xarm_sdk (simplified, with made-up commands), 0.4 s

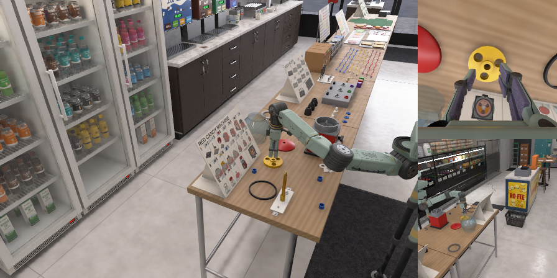R 802 86 75, 0 0 -100, -21 98 0, 48. Base. Camera 409 1404 998, 44 -73 -53, -87 -50 -3
arm.set_servo_cartesian([801.6, 86.3, 74.7, 179.9, -0.1, -168.1])
arm.set_gripper_position(340)
base.move(0.0, 0.0, 0.0)

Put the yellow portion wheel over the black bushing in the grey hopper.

arm.set_servo_cartesian([802.2, 85.8, 36.4, 180.3, -0.1, -167.6])
base.move(-0.2, 0.2, 0.0)
